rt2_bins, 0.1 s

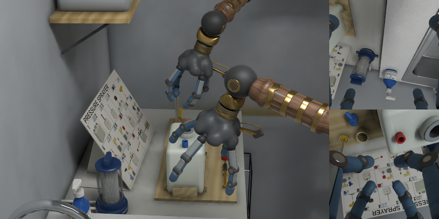R 659 198 261, 30 23 -92, 49 80 36, 56, tips 0 -38 179, 38 0 179, 0 38 179, -38 0 179. L 402 543 268, 36 4 -93, -91 23 -35, 195, tips 0 110 179, 110 0 179, 0 -110 179, -110 0 179. Base. Camera -190 1672 1084, 47 -76 -45, -86 -52 -3

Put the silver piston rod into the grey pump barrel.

0 138 116 129 119 131 139 182 128 128 128 128 128 128 128 128 128 128 128 128 128 128 128 128 128 128 0 128 128 128 128 128 128 128 128 128 128 128 128 128 128 128
